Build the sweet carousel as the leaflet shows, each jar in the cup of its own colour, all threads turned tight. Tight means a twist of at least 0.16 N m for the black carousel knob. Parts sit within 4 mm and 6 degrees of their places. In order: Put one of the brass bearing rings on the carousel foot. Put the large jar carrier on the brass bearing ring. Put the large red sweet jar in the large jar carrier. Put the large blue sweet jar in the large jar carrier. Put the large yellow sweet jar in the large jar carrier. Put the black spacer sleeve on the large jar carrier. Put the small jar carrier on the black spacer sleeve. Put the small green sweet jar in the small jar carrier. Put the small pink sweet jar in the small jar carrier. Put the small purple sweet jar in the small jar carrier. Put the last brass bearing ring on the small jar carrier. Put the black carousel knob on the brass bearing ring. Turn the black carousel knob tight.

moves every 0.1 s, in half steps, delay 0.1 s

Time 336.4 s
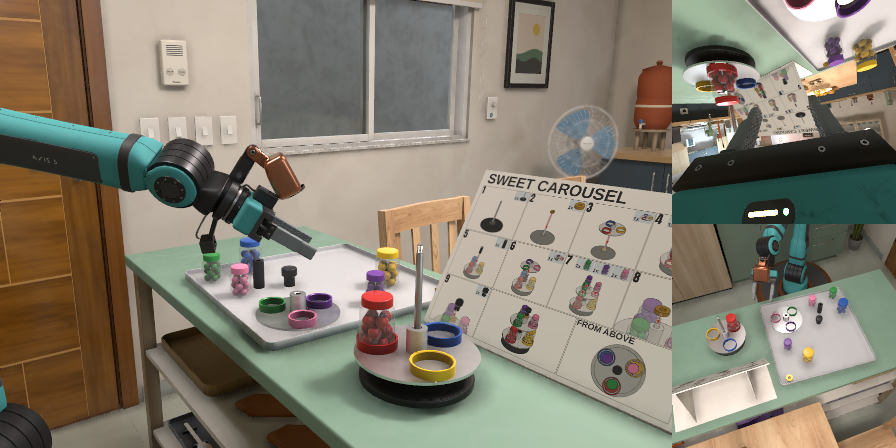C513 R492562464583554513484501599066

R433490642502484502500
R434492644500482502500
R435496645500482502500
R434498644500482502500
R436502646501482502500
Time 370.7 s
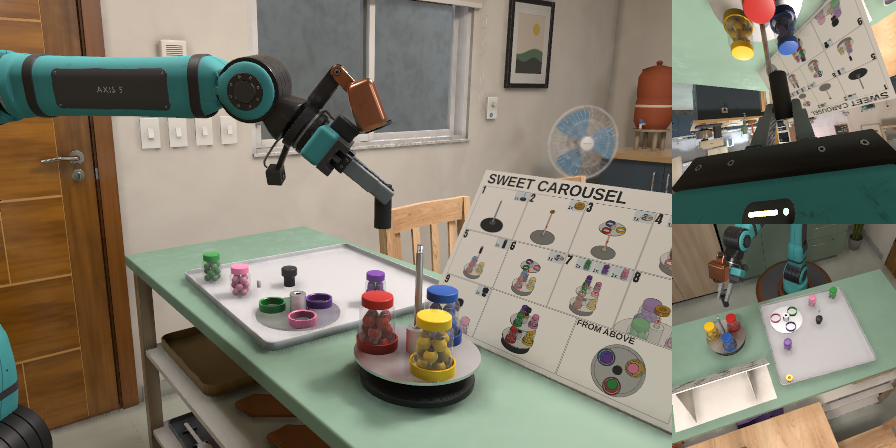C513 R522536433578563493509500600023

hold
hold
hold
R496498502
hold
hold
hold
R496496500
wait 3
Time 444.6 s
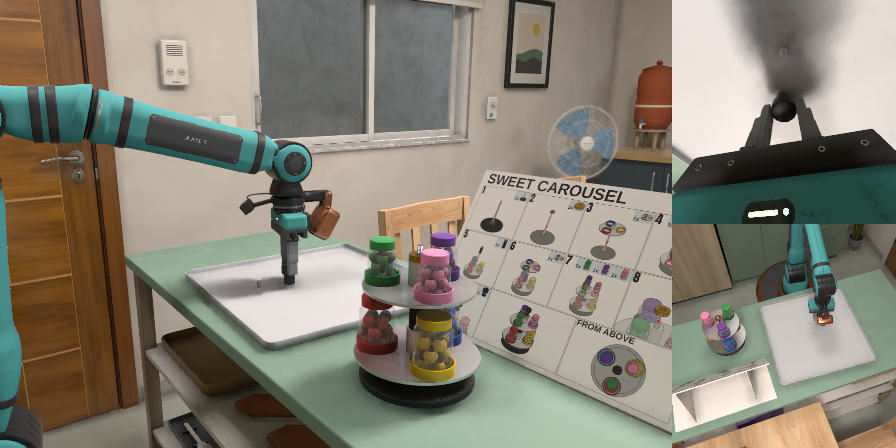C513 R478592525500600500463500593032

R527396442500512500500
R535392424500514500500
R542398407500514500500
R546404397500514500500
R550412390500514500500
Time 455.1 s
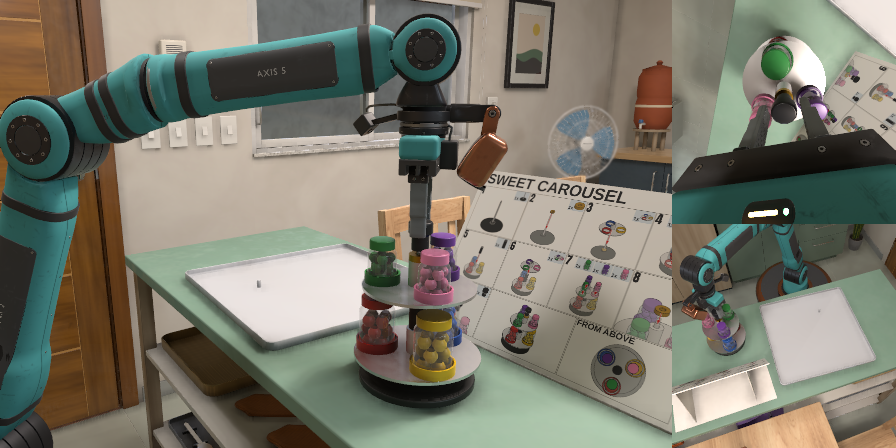C513 R532547428500600500517500599043

R498496502502346500500
R498498502502346500500
R497498501503346499500
R497498501501346498500
R497496500500346500500
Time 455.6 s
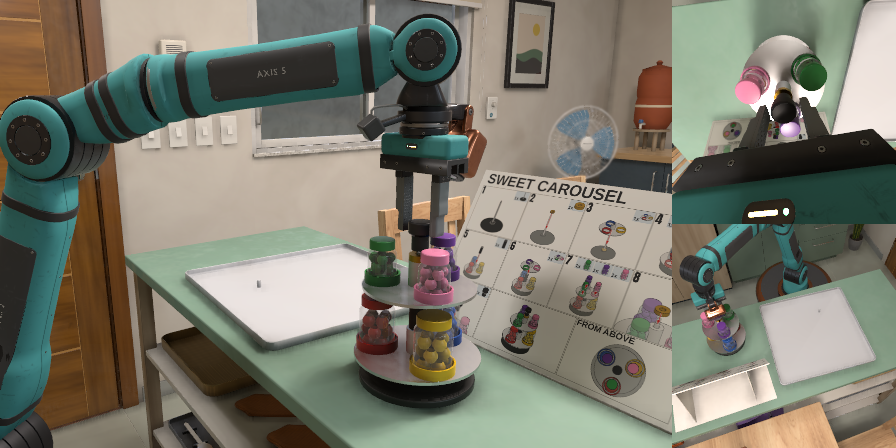C513 R532547428500600500424500565043

R496496501500346500500
R496496502500346500500
R496498501500346500500
R498496502500346500500
R498498502500346500500
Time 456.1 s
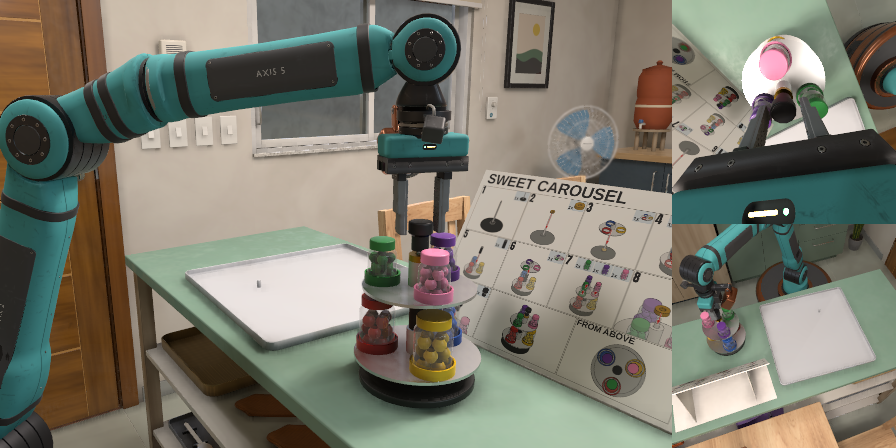C513 R532547428500600500405500469043

R497496501500348500500
R497498500500382500500
R497496500500428500500
R497496502500468500500
R496496502500490500460
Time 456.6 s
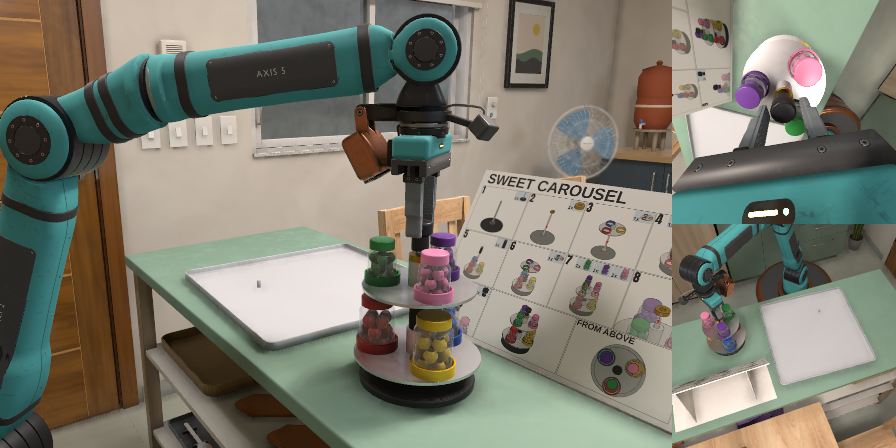C513 R532547428500600501457500410043

R496498502500498500460
R496498502500500500490
R496498502500500500490
R496498502500504500490
R496498502500538500500
R496498502500582500500
R496498502500622500500
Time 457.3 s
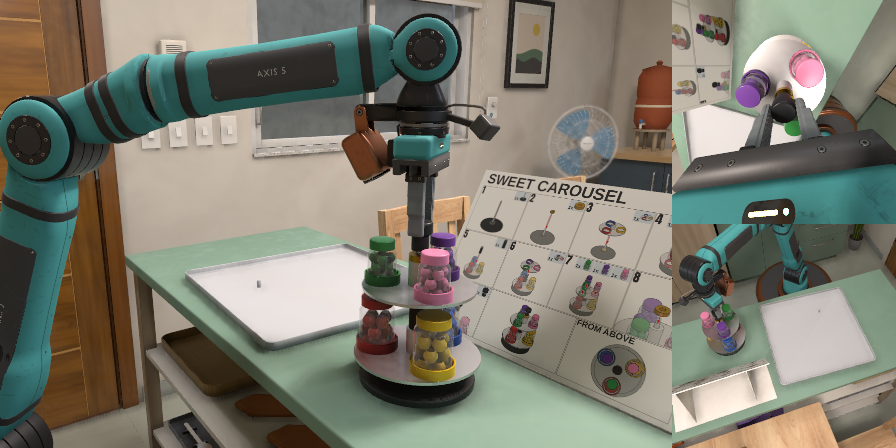C513 R532547428500600501456500410032

R497498499500642500500
R497498500500652500500
R497498500500654500500
R497498501500656500500
R496498501500656500500
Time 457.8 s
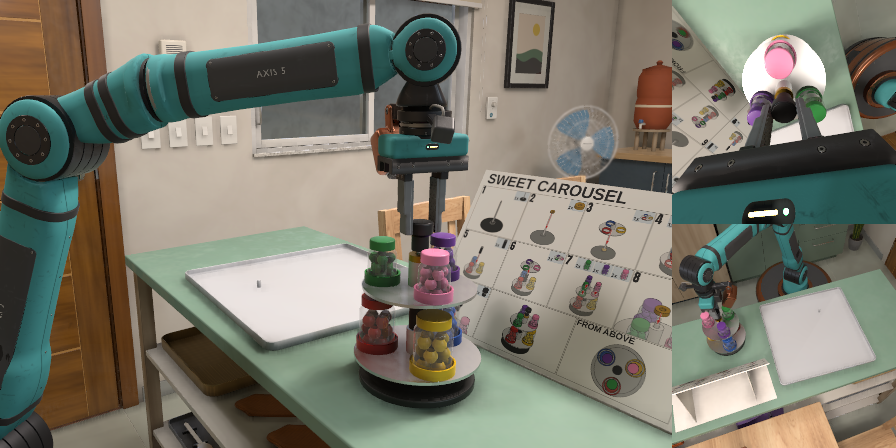C513 R532547428500600501403500477032

R496498500500656500500
R496498501500654500500
R496498500500654500500
R496498501500654500500
R496498501500656500500
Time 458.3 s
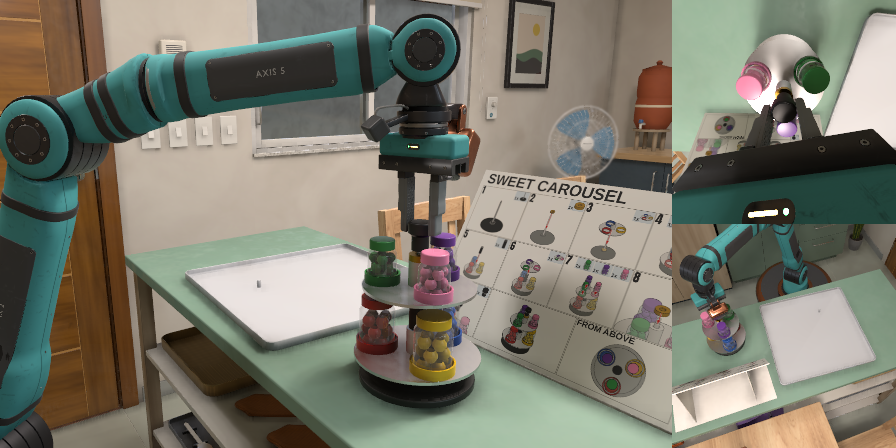C513 R532547428501600500430500572032

R494498501500656500500
R496498500500656500500
R496498501500654502500
R496498500500654502500
R494498502501654502500
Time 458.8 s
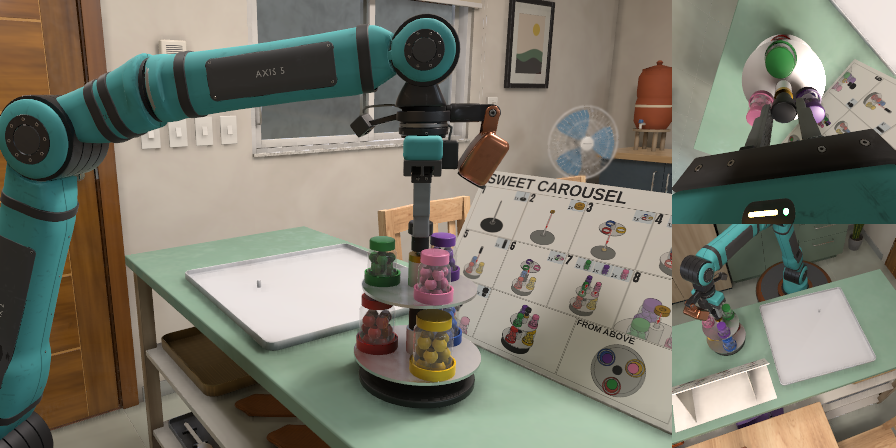C513 R532547428501600500526500597032

R495498503500656500500
R496498501500656500500
R496498502500654500500
R495498502500654500500
R496498501500654500500
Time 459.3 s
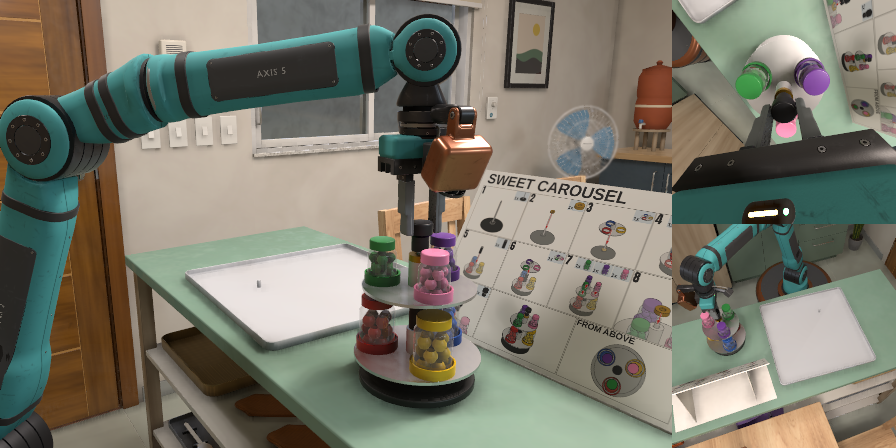C513 R532548428500600500596500528032

R496498502500654500500
R496498503500654500500
R496498501500654500500
R497498502500656500500
R497498503500652500500
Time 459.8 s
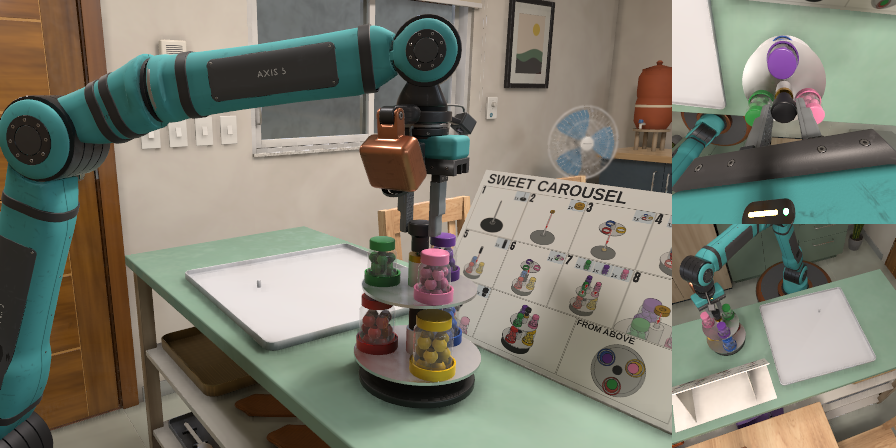C513 R532548428500600500573500432032

R496498502500618500500
R497498501500572500500
hold
hold
hold
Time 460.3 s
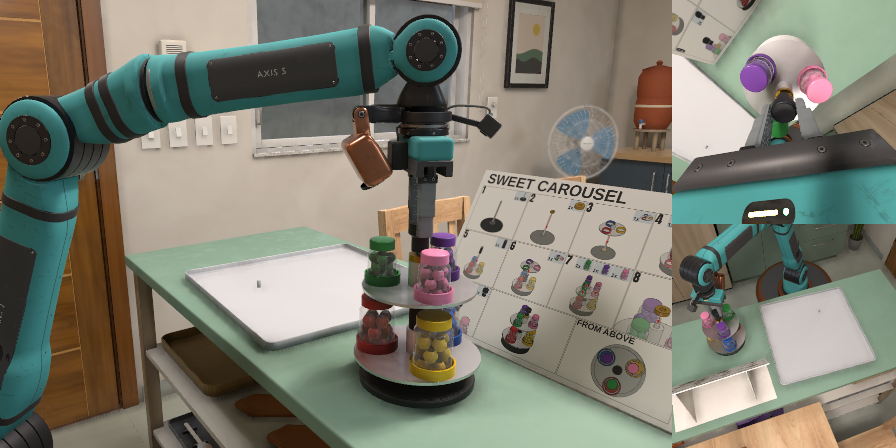C513 R532548428500600500511500401032

hold
R496498502500500500511
hold
R496498502500498500500
R498496502500464500500
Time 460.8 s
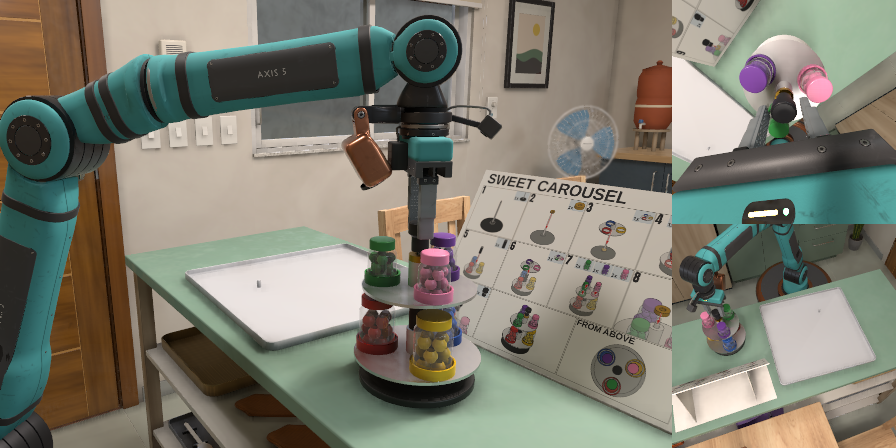C513 R532548428499600500510500400043

R498496502500418500500
R498496502500378500500
R498496501500356500500
R497496501501350498500
R497498501501348498500
